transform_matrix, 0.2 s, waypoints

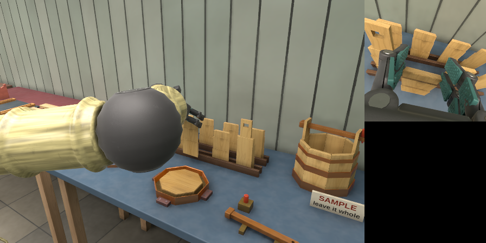R 860 -148 192, 77 25 -59, 31 -95 -1, 65. Camera 274 -903 563, 54 75 -37, 80 -59 -3
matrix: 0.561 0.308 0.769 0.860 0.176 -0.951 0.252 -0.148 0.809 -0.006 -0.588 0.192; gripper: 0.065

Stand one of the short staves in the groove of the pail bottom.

matrix: 0.580 0.167 0.798 0.821 0.094 -0.986 0.138 -0.164 0.809 -0.005 -0.587 0.197; gripper: 0.056
